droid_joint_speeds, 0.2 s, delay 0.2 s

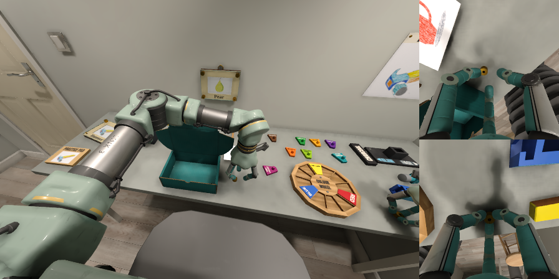R joints 104 81 -117 85 -114 92 -73, 398 -594 16, 0 0 -100, -67 -74 0, 14, tips 0 -15 146, 13 7 146, -13 8 146. L joints 94 7 -98 98 -117 98 -55, 437 -48 56, 0 0 -100, -42 -91 0, 34, tips 0 25 147, 22 -13 147, -22 -13 146. Torso joints 265. Base. Camera 107 11 527, 73 13 -67, 17 -98 0

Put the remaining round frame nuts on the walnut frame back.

[0.00, 0.00, 0.00, 0.00, 0.00, 0.00, 0.00, 1.00, 0.000, 0.000, 0.000, 0.000, 0.000, 0.000, 0.000, 0.000, 0.000, -0.09, 0.09, -0.07, -0.01, -0.06, -0.09, -0.04, 0.76, 0.000, 0.000, 0.000, 0.000, 0.000, 0.000, 0.000, 0.000, 0.000, 0.000, 0.000, 0.000, 0.00]
